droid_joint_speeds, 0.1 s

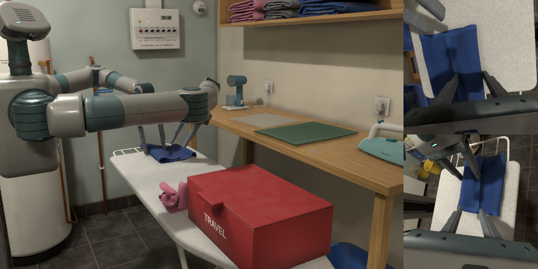R joints 90 11 -89 69 -60 88 -28, 605 61 960, -40 31 -86, 91 0 -42, 51. L joints 97 48 -103 119 -92 72 -20, 549 202 900, 9 -14 -99, -100 0 -9, 75. Torso joints 661. Base. Camera 38 -1261 1369, 44 86 -25, 89 -46 -2

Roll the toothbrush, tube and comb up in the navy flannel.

[0.00, 0.00, 0.00, 0.00, 0.00, 0.00, 0.00, 0.60, 0.00, 0.00, 0.00, 0.00, 0.00, 0.00, 0.00, 0.41, 0.000, 0.000, 0.000, 0.00]
